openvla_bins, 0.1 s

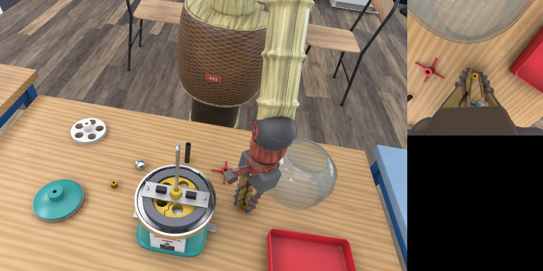R 113 181 771, -9 68 72, 48 67 -57, 16. Base. Camera 1422, 9 -68 -73

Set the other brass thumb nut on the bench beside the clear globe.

128 128 128 127 128 128 58 128 128 128
